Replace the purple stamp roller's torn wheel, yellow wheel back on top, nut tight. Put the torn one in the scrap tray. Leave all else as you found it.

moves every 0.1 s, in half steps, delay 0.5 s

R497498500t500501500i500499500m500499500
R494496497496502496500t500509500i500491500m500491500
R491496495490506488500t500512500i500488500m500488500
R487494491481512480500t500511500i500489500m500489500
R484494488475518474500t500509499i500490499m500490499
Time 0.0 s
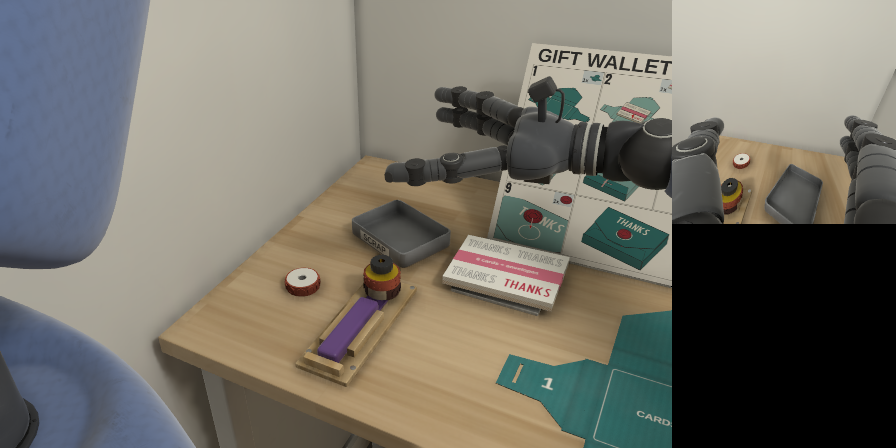C532 R520583434411507545544491589152t500408677i515590678m485590678e627531297

R485494487472522472500t500507500i500489500m500489500e449388467
R485494487469524472500t500506500i500489500m500489500e436384472
R484496488470526473500t500506500i500489500m500489500e431390478
R484500488470526473500t500507500i500489500m500489500e433406482
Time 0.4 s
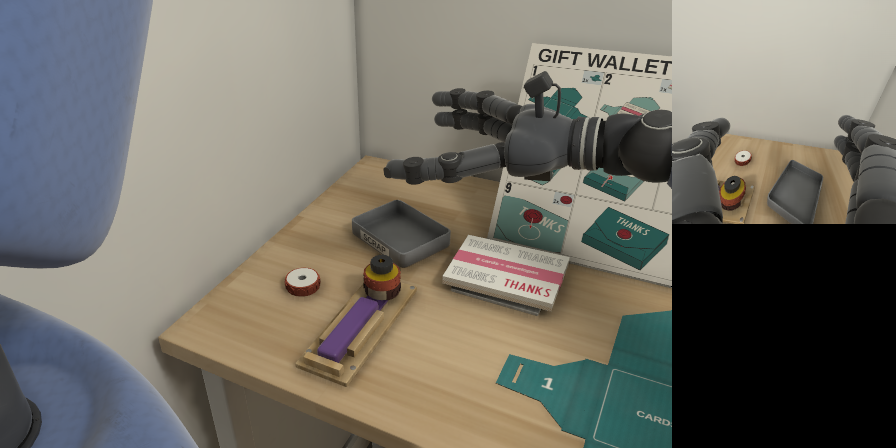C532 R520583433413514547546494588139t500418677i515580679m485580679e626527296

R482500487471528476500t500507500i500489500m500489500e446430485
R482500487471530479500t500508500i500496500m500496500e442432493
R481502485471532479500t500508500i500495500m500495500e425422502
R480504487469534480500t500509500e417424511
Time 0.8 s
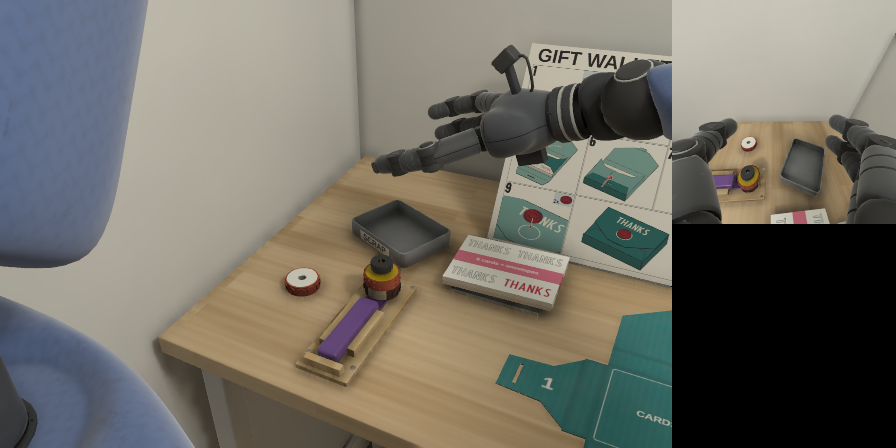C532 R517583431426539554560502580118t500427677i515568678m485568678e616504289

R478508485469536483500t500501500i500496500m500496500e433446520
R480510487471538484500t500514500i500485499m500485499e432452527
R480512487470538486500t500503500i500499500m500499500
R478514488468538487500t500503500i500499500m500499500
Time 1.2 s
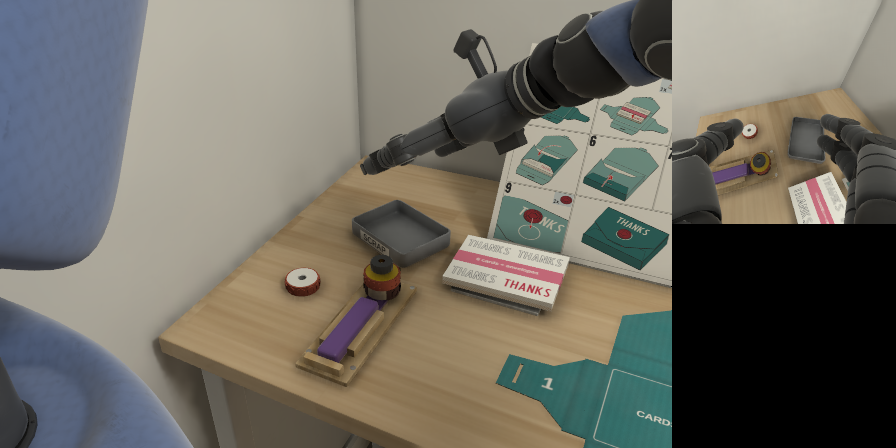C532 R515585427448564557578507562098t500437677i515557678m485557678e599483286

R478516488468540490500t500497499i500507500m500507500
R477518487470540491500
R480522487469542493500e412472555
R480524490466542496500e418482560
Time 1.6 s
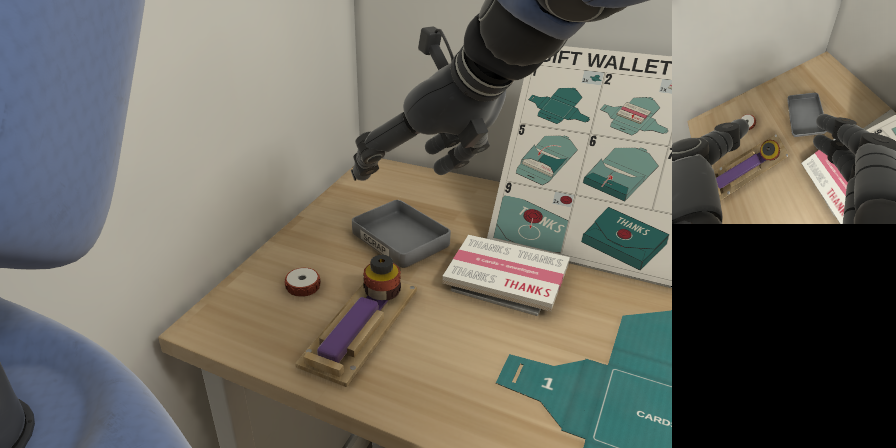C532 R512587425468578554591509541081t500445677i515549678m485549678e588474289

R480526490464542497500
R480528490464540497500
R481530491466540499500
R484530491467538500500
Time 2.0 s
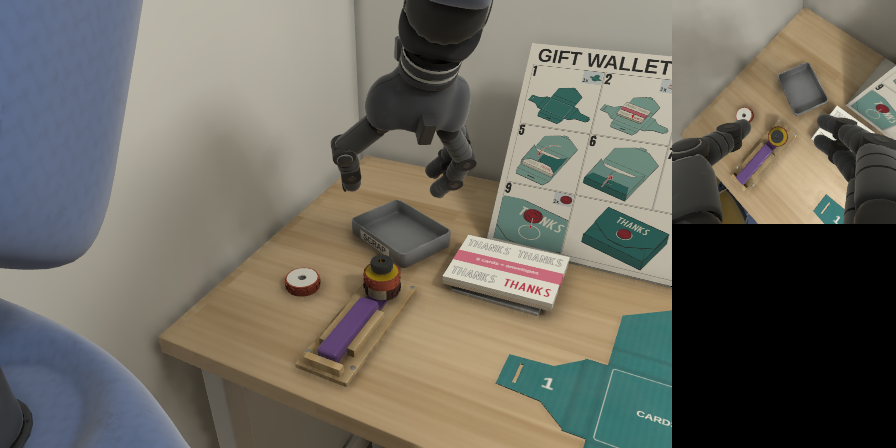C532 R509592421488590541599509510086t500444676i515553678m485553678e569465298

R487524494472530501500
R490516496479520500500
R493508496487510499500
hold
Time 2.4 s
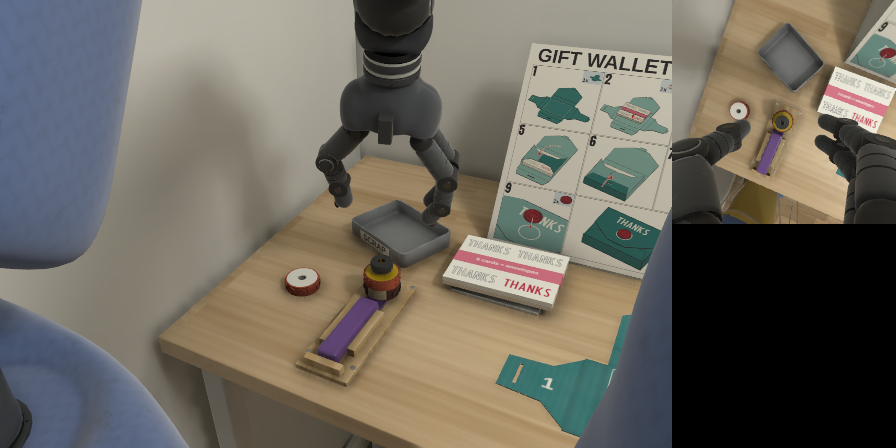C532 R505599418499599516596505473087t500444676i515554678m485554678e553463314

hold
hold
hold
hold
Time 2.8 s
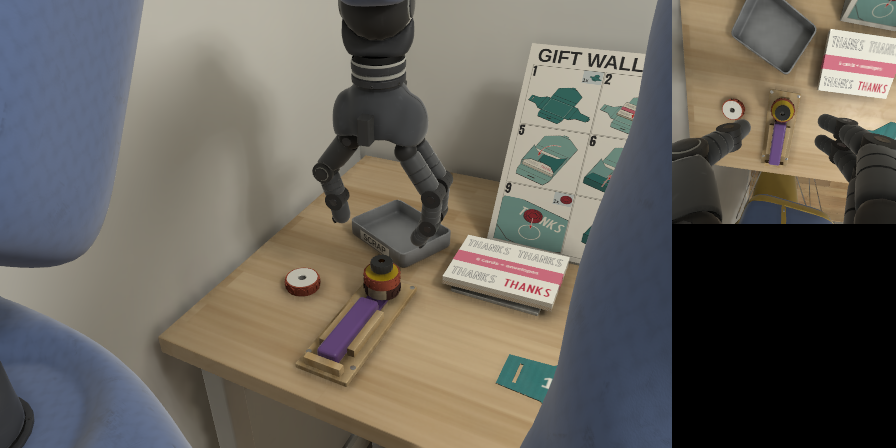C532 R504603417500600501590500457087t500444676i515554678m485554678e550466322

R497498500
hold
hold
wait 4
R494500500500524500500t500506500i500495500m500495500
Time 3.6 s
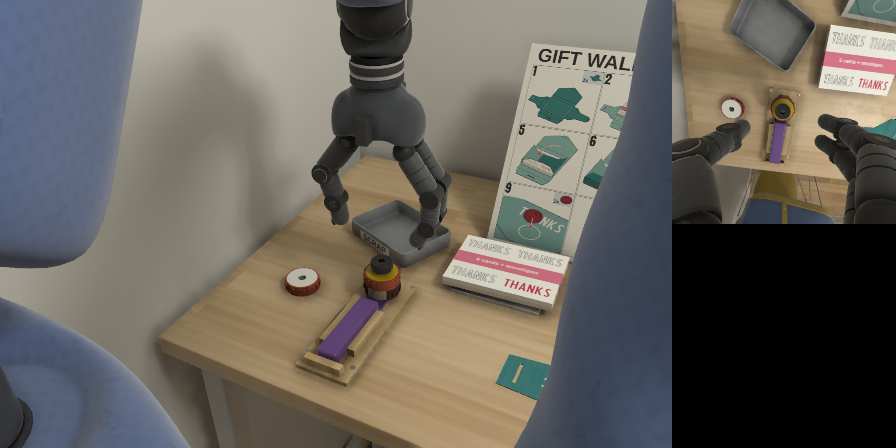C532 R504603417500600500590500457087t500444676i515554678m485554678e549467323

R496502502500552500500t500513500i500488500m500488500e519514512
R496504502500578500500i500488500m500488500
R497506500500594500500t500512500i500488500m500488500
R497508500500600500500t500512500i500488500m500488500e538534521
R497508500499600499500t500511500i500488500m500488500e532530521
R496506502499600499500t500511500i500488500m500488500e531532523
R497506503501598499500t500508499i500494499m500494499
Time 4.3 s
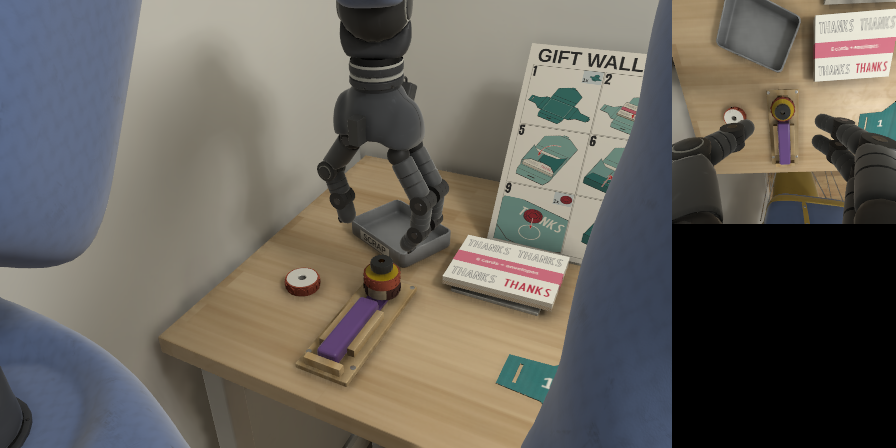C532 R504603417500600500576500436073t500452676i515547678m485547678e551468324

R496508502500600500500t500504500i500496500m500496500
R497508500499600499500t500509498i500493499m500493499e528534523
R497508500499600499500t500500501i500500501m500500501e522530523
R494506500499598499500t500511497i500492498m500492498e524532522
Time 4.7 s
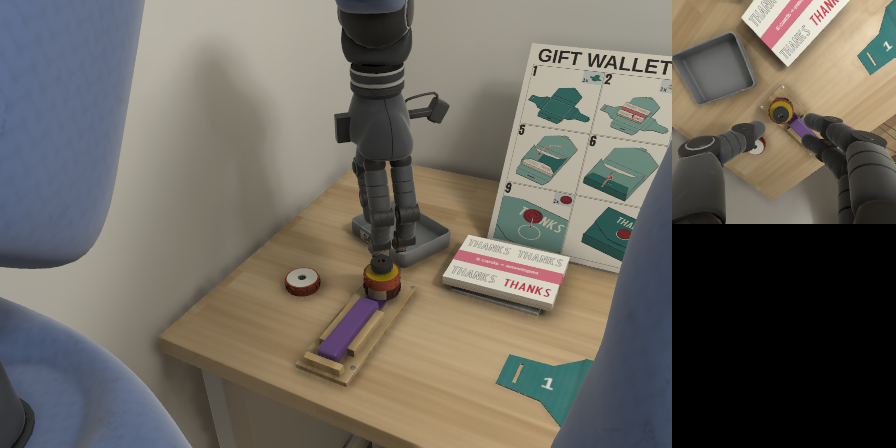C532 R504605417500600500513500401045t500466676i515534678m485534678e559475328

R496506502500598500500t500497501i500501500m500501500
R497506503500600500500t500497501i500501500m500501500e525536520
R499508501499600499500
R497506500499600499500i500502501m500502501
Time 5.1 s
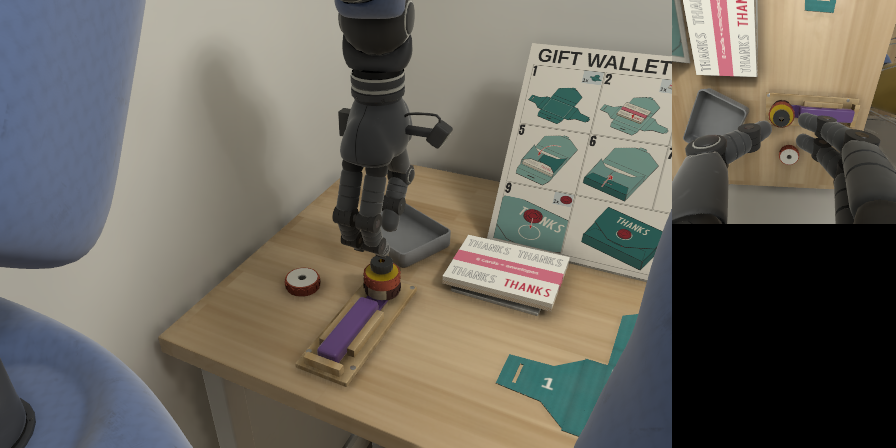C532 R504607417500600500442500418030t500474675i515526678m485526677e566482332

R496508502500600500500e521536519
R496506502500600500500e518532516
R497506500499600499500
R497506500499600499500
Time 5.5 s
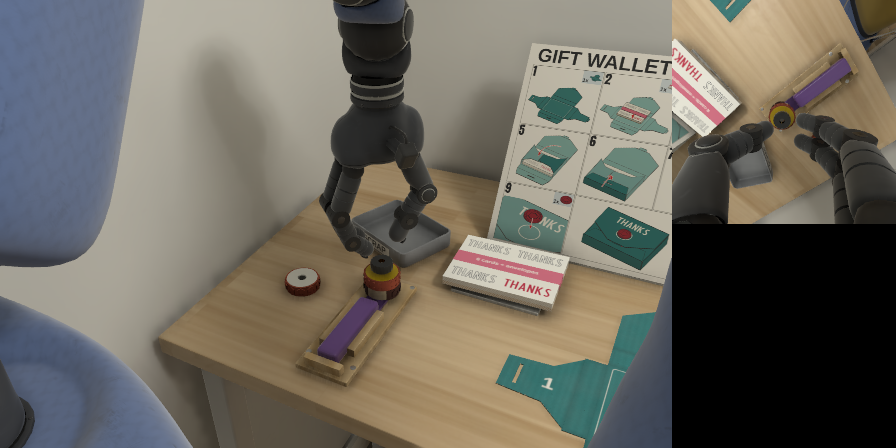C532 R504609418500600500402500479030t500473676i515526677m485526677e572489336

R497508500500598500500e509518511
R496508502501592499500e493492499
R497504500500580497500e493496502
R497502500500554500500
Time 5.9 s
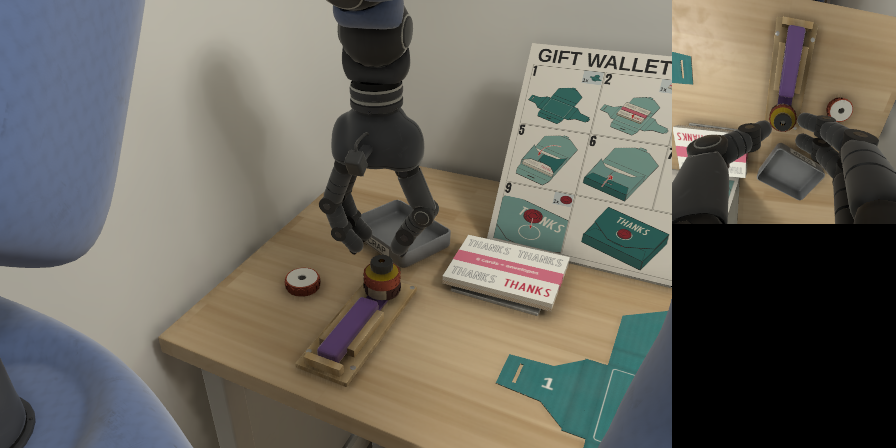C532 R503610418500600500414500551033t500472677i515527678m485527678e576496339

R499502501500532500500
R497500500500514500500
hold
hold
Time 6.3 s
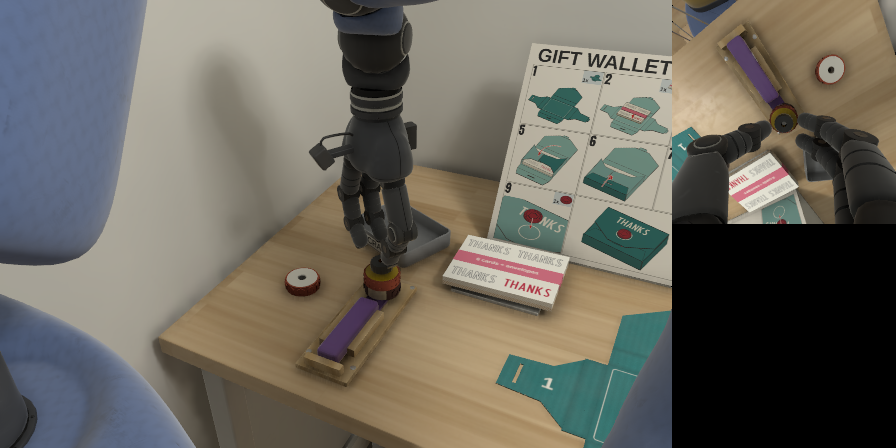C532 R503612418500600500467500594033t500472677i515527678m485527678e578499341

hold
hold
hold
hold
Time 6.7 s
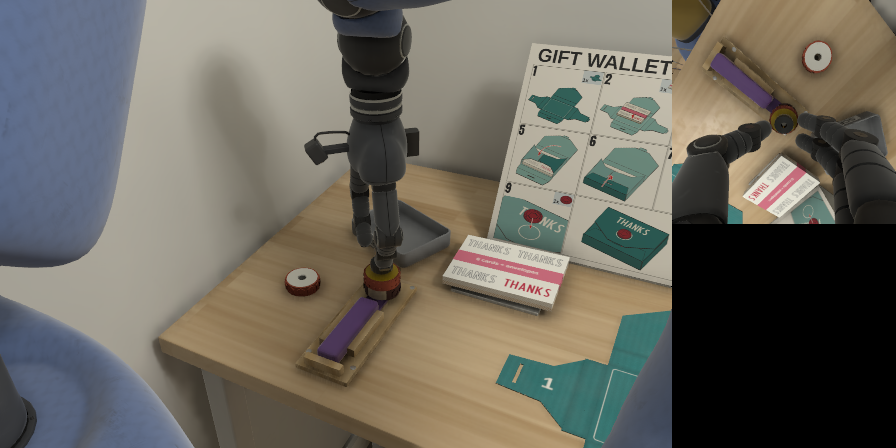C532 R503613418500600500488500599033t500472677i515527678m485527678e578501342

R501514499
R504526496
R501528496
R499520499
R497510500e502504504
R496502499
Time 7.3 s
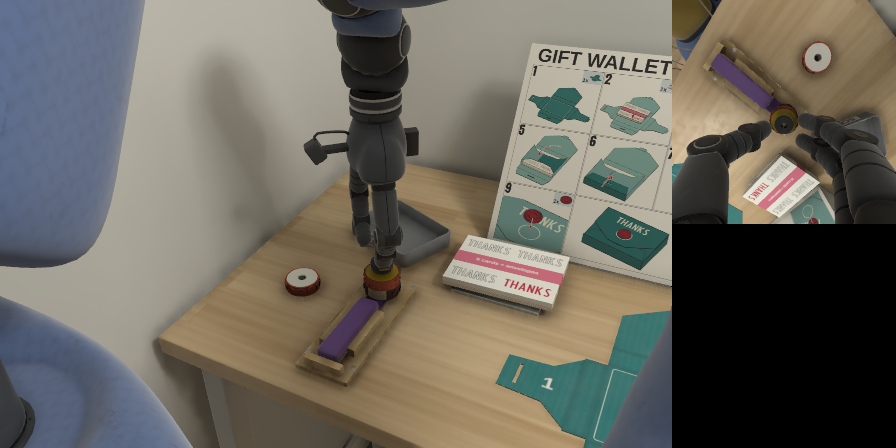C532 R503613418500600500487500599033t500472677i515527678m485527678e578501342

hold
Rt500504500i500496500m500496500
Rt500505500i500489500m500489500
Rt500505500i500494500m500494500
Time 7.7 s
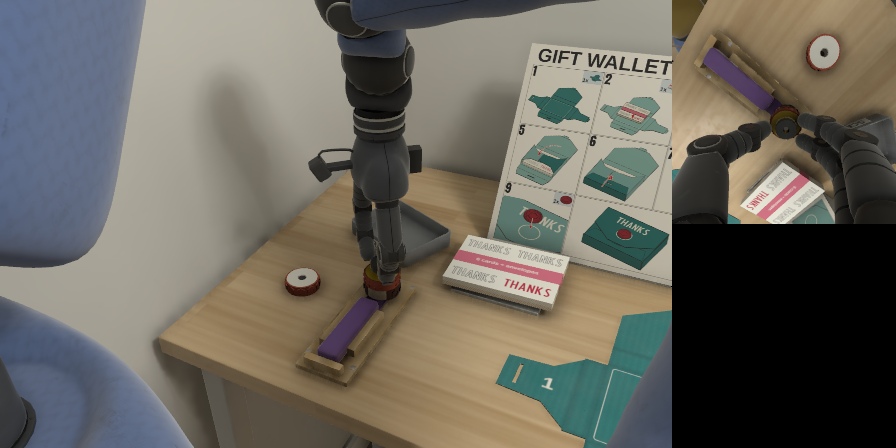C532 R504618418500600500487500599033t500472677i515527678m485527678e580504344

Rt500505500i500495500m500495500
Rt500501500i500499500
Rt500509496i500492497m500491497
Rt500518492i500485494m500484494
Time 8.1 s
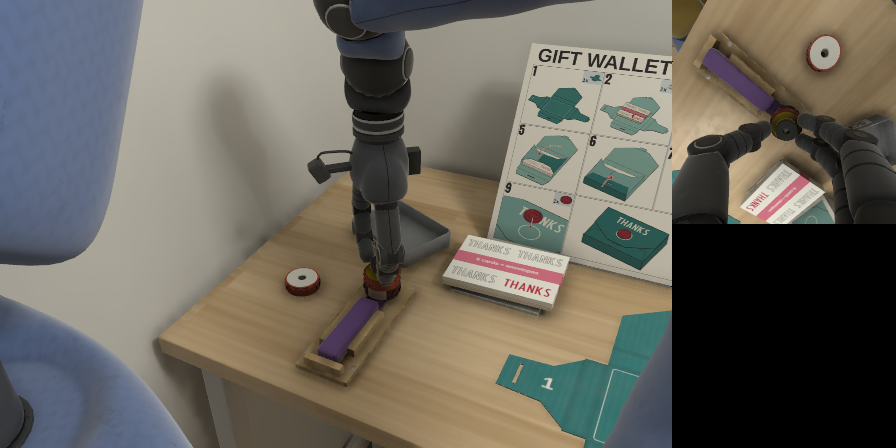C532 R504618418500600500487500599029t500474677i515525678m485525678e580503344

Rt500524489i500480492m500479492
Rt500521491i500483494m500482493
Rt500523490i500482493m500480492
Ri500483493m500481492
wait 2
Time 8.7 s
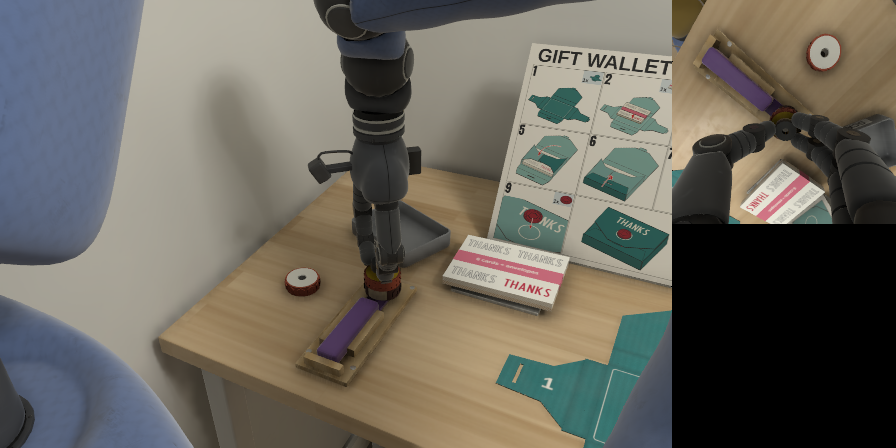C532 R504619418500600500487500599019t500478676i515519678m485520678e580504344

R499498501500488500500
R499498501500474500500
R500498500500464500500
R499498499500454500500e490488496
R499498501500444500500
R499498501499436499500
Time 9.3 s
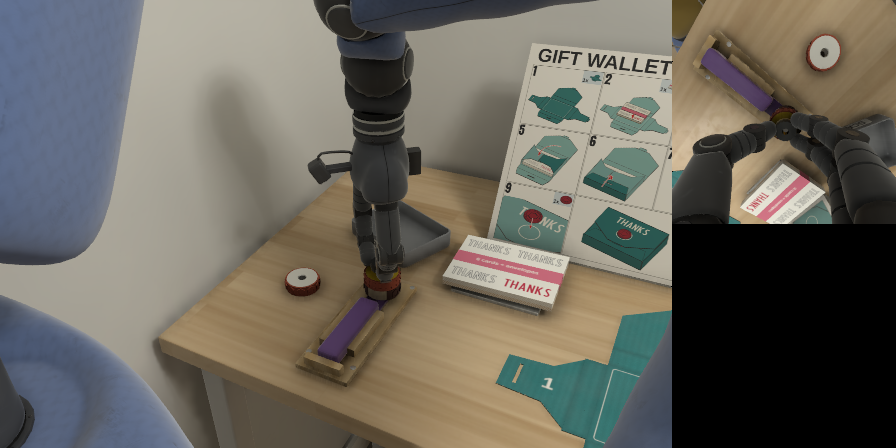C532 R504619418500600500487500599017t500479676i515518677m485519678e580504344

R499496501499426499500e484478494
R499496501500418500500t500520491i500484494m500483493
R499496501500410500500t500521491m500482493e483474489
R499496501500404500500t500523490i500483493m500481492
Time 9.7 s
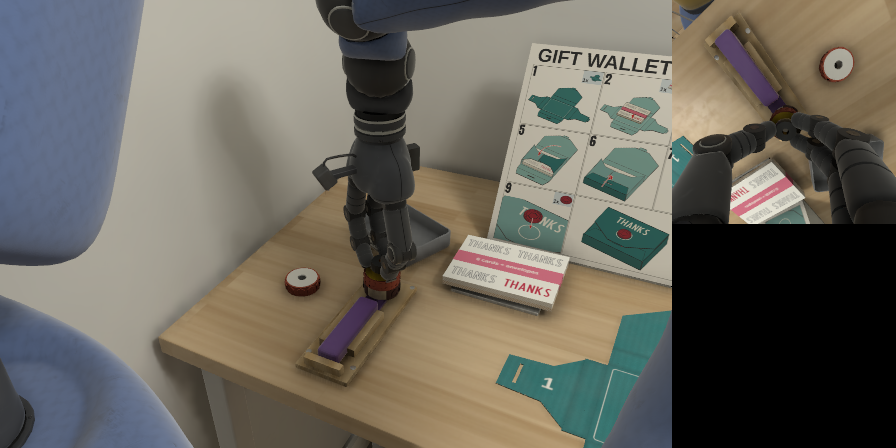C532 R504619418500600500459500591018t500479676i515518677m485519678e579502343

R497496503500402500500e477472490
R500498503500400500500
R497498503500398500500e474470490
R497496503501398501500
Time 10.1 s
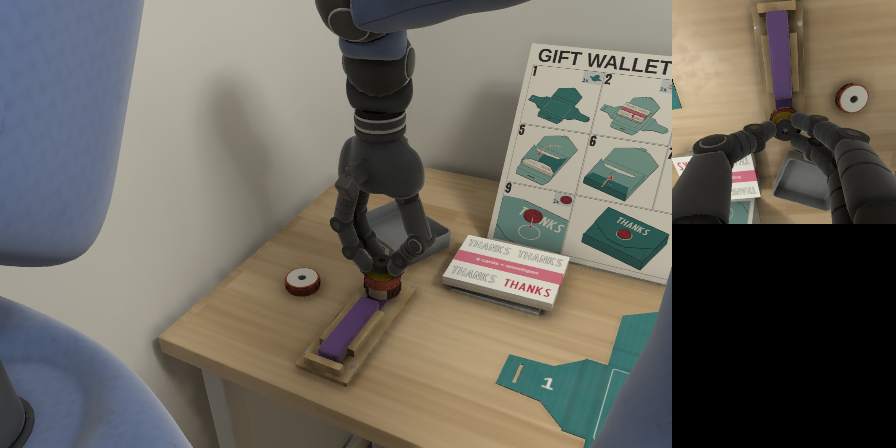C532 R505619418500600500412500548017t500479676i515518677m485519678e575496341

R497496503501400501500e473472489
R497496503500398500500
R496496502501398499500
R494496503503398500500e467472492
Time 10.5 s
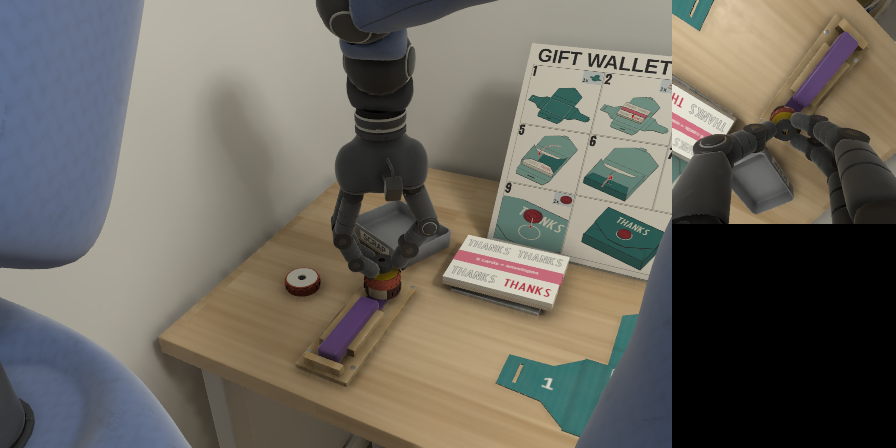C532 R505619419500600499401500485017t500479676i515518677m485519678e571491339

R496496502500400500500
R496496502500400500500e464472492
R496496502501398501500
R497496500501398501500e464474489
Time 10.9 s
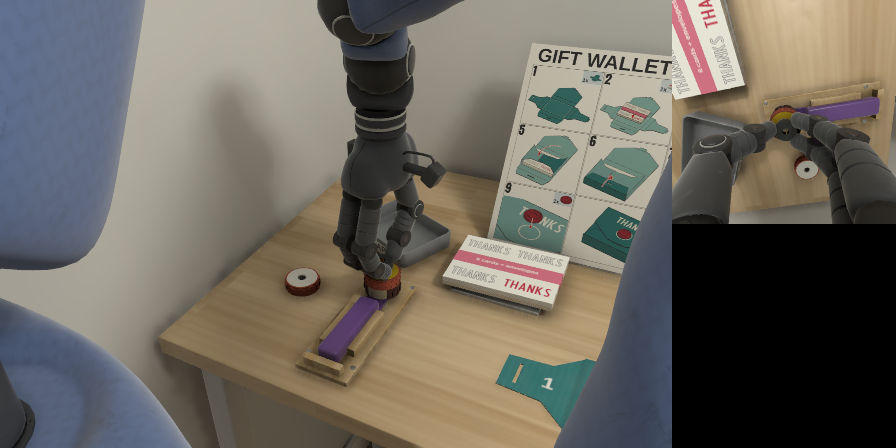C532 R504619419500600499439500421017t500479676i515518677m485519678e564485337

R496496499500398500500
R496496499500398500500
R496498499501398501500e460476490
R496496499501398501500
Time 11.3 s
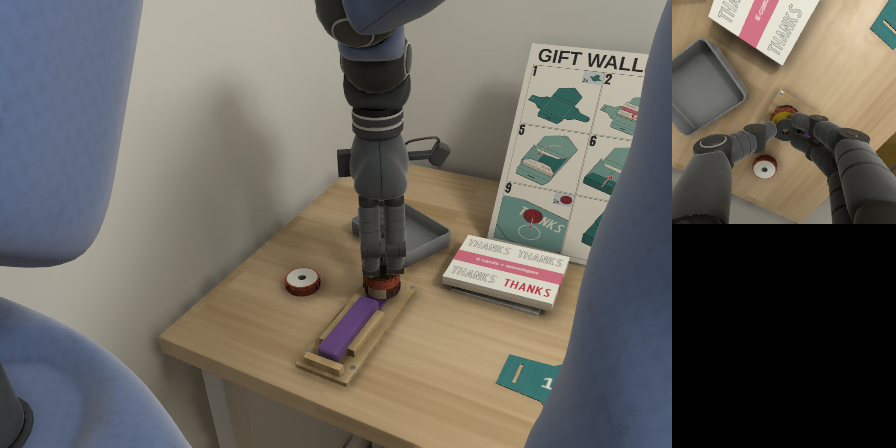C532 R504619419500600499509499400017t500479676i515518677m485519678e556478335

R497496497501398501500
R497496497500396500500e454480491
R497496497500394500500
R497496497500394500500
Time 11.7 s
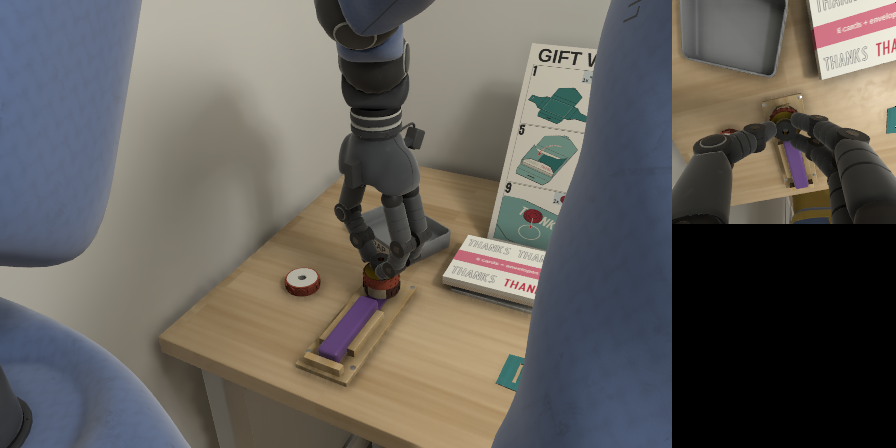C532 R503619419500600499575499434017t500479676i515518677m485519678e548473333

R500498497501398501500
R500498497501414501500e503500500
R500498497500438500500t500516494i500488496m500486495e540516507
R500498500500470500500t500505499i500496499m500496499
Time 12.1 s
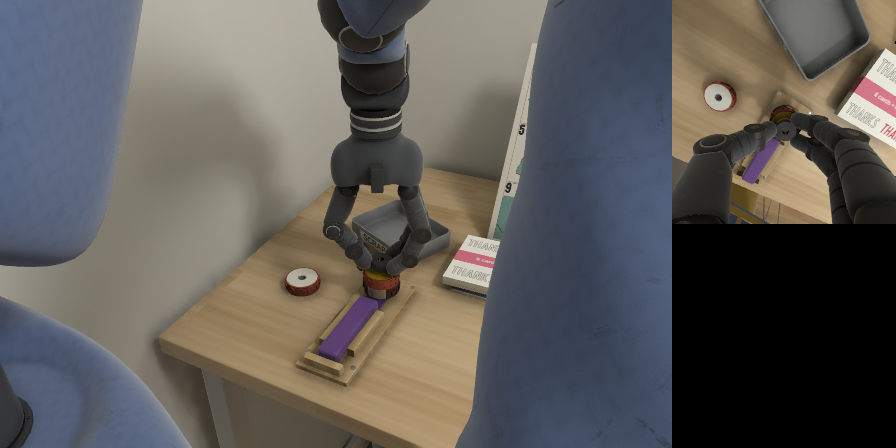C532 R503618419500600500600500505017t500479676i515518677m485519678e538467330

Rt500499500i500501500m500501500
R496496499500504500500t500498500i500502500m500502500
R496496499499508499500t500497499i500503499m500503499
R499498499499512499500t500496500i500505500m500505500
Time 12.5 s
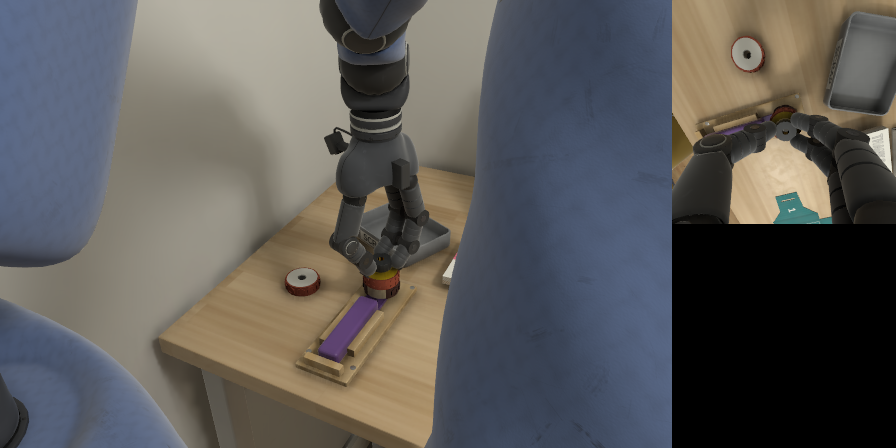C532 R503618418500600500574500567017t500479676i515518677m485519678e531465329

R499498501500518500500t500495500i500507500m500506500
R497498500500536500500t500497500m500504500
R497498500500560500500m500502500
R497500500500582500500
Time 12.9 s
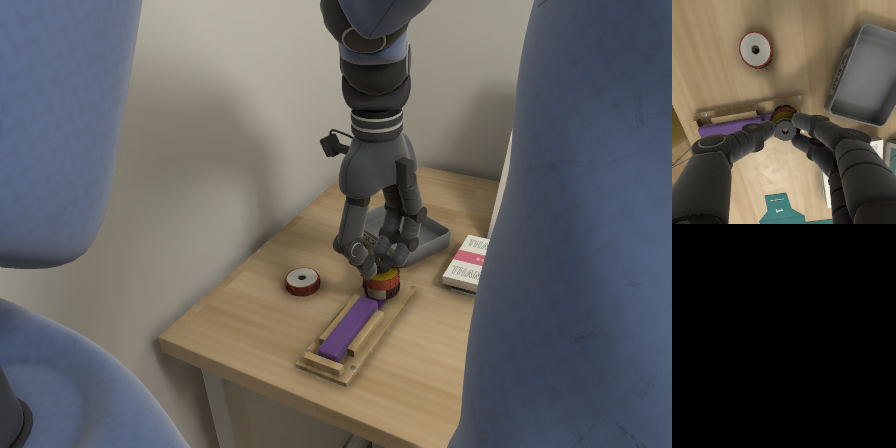C532 R503618418500600500570500572022t500476676i515520678m485522678e536466329

R499500501501596499500
R499500501500602497500
R497498503499604499500e540526515
R499498501500604500500
